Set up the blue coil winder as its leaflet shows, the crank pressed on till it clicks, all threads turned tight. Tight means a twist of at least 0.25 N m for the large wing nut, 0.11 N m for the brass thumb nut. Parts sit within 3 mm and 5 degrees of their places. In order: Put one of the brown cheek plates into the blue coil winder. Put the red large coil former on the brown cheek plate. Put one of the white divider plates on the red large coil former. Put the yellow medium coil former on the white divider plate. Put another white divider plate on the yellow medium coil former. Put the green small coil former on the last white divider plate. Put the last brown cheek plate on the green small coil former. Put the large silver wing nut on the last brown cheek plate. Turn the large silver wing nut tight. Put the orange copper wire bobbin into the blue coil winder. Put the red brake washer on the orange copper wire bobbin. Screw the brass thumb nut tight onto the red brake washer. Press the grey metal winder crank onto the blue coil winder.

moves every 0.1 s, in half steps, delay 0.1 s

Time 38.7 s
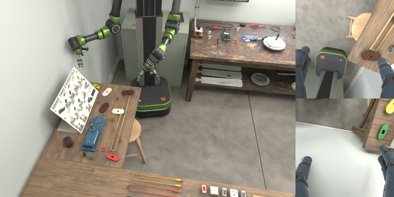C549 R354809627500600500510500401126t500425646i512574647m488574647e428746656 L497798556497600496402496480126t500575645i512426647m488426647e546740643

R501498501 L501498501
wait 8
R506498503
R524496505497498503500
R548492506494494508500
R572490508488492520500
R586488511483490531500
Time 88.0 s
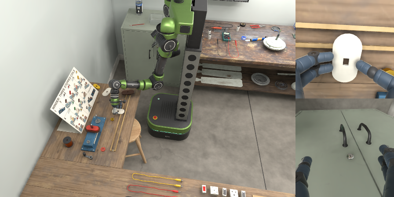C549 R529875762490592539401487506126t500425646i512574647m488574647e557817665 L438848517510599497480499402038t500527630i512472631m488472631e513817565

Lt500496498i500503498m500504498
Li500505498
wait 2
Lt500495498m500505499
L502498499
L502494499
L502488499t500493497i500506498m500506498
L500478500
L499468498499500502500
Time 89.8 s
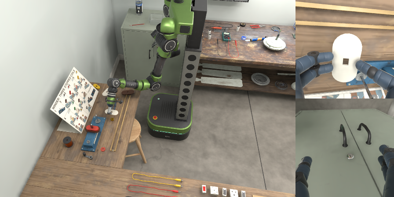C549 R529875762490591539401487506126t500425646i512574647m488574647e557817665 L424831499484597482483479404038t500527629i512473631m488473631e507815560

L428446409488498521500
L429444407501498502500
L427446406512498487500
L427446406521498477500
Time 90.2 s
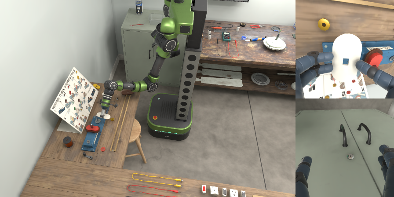C549 R529875762490591539401487506126t500425646i512574647m488574647e557817665 L413824486477595478486475404038t500527629i512473631m488473631e495810551

L429450411525498470500
L436454419528498468500
L448468433525498472500
L460482449518498480500
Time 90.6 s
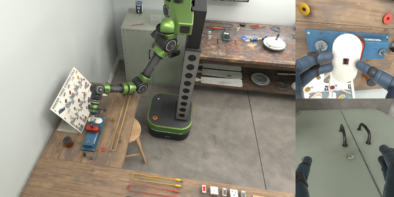C549 R529875762490591539401487506126t500425646i512574647m488574647e557817665 L402817472493599492484491402038t500527629i512473631m488473631e475793536

L478492469512498489500
L490496485
L497496495
hold
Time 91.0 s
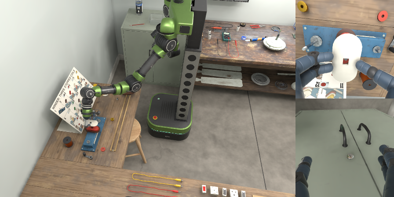C549 R529875762490591539401487506126t500425646i512574647m488574647e557817665 L398816467500600498484498401038t500527629i512473631m488473631e470785531

hold
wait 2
L503500503
L503504503
L503508503
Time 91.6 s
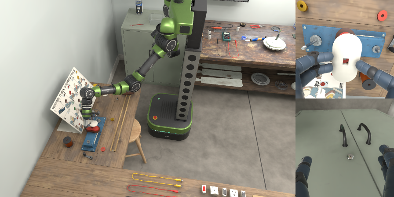C549 R529875762490591539401487506126t500425646i512574647m488574647e557817665 L398816467500600498485498401038t500527629i512473631m488473631e470786531

L503510503
L503512503
L503512503
L502512501
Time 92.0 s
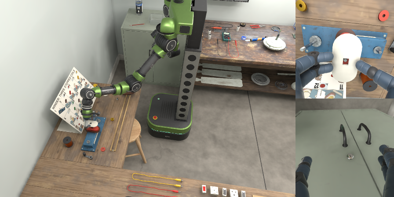C549 R529875762490591539401487506126t500425646i512574647m488574647e557817665 L398818467500600498485498401038t500527629i512473631m488473631e470786532

L502512501
L502512501
L502512501
L502512501
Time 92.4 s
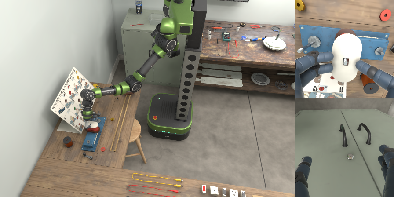C549 R529875762490591539401487506126t500425646i512574647m488574647e557817665 L398820467500600498485498401038t500527629i512473631m488473631e471787532

L501510502
L503512503
L502512501
L502514501
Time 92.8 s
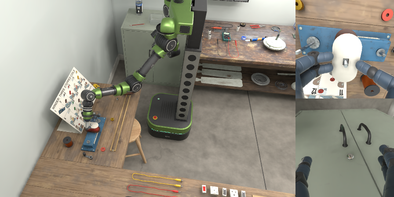C549 R529875762490591539401487506126t500425646i512574647m488574647e557817665 L398823467500600498485498401038t500527629i512473631m488473631e471787532

L502512501
L502512501
L502512501
L502512501
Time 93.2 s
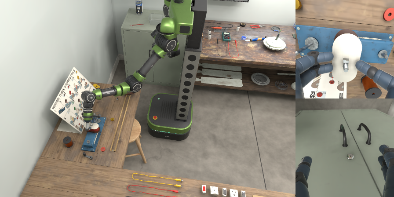C549 R529875762490591539401487506126t500425646i512574647m488574647e557817665 L398825467500600498484498401038t500527629i512473631m488473631e471788533

L502512501
L502512501
L502512501
L502512501
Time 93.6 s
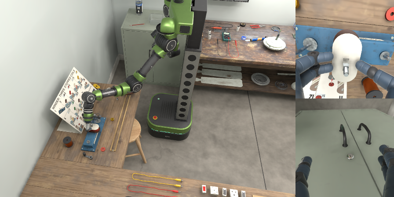C549 R529875762490591539401487506126t500425646i512574647m488574647e557817665 L398827467500600498485498401038t500527629i512473631m488473631e472788533

L502514501
L502514501
L502512501
hold
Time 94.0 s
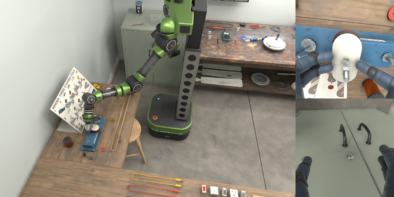C549 R529875762490591539401487506126t500425646i512574647m488574647e557817665 L398830467500600498484498401038t500527629i512473631m488473631e472788533

hold
L502500501
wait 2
L502498501t500494498i500505499m500505499
L502496501t500499500i500501500m500501500
L502494501t500502500i500498500m500498500
L502492501t500503500i500497500m500497500
L502486501t500505500i500495500m500495500
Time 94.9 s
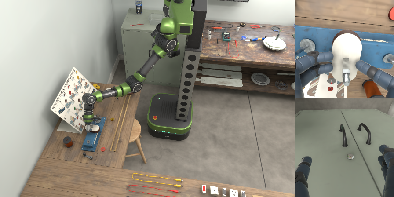C549 R529875762490591539401487506126t500425646i512574647m488574647e557817665 L398830467500600498485498401039t500528629i512472631m488472631e472788533

L501480502
L501470502t500503500i500498500
L501460502
L502442507
